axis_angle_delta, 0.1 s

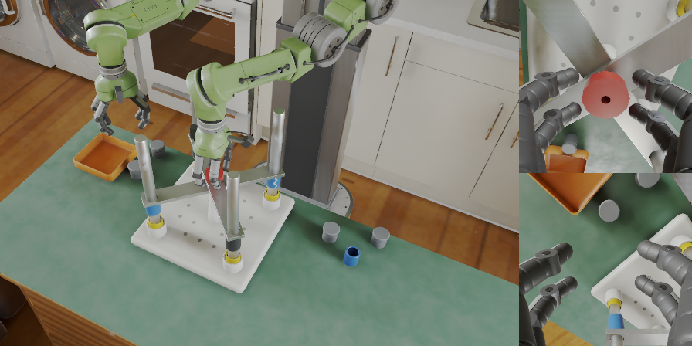R 544 -262 219, 0 0 -100, -71 70 0, 58, tips 18 -37 146, 18 37 147, -18 37 147, -18 -37 146. L 565 -3 191, -1 0 -100, 98 18 0, 47, tips 19 31 146, 18 -32 146, -18 -32 146, -18 32 146. Base. Camera 1264 419 1081, -62 -27 -74, -44 90 4

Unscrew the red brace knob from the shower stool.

right position: 0.0 0.0 0.0; gripper: 5.8; thumb: 0.0 0.0 0.0; index: 0.0 0.0 0.0; middle: 0.0 0.0 0.0; ring: 0.0 0.0 0.0
left position: 0.0 0.0 -0.1; rotation: 0.00 0.00 -1.00 28.1; gripper: 4.7; thumb: 0.0 0.0 0.0; index: 0.0 0.0 0.0; middle: 0.0 0.0 0.0; ring: 0.0 0.0 0.0
base: 0.0 0.0 0.0
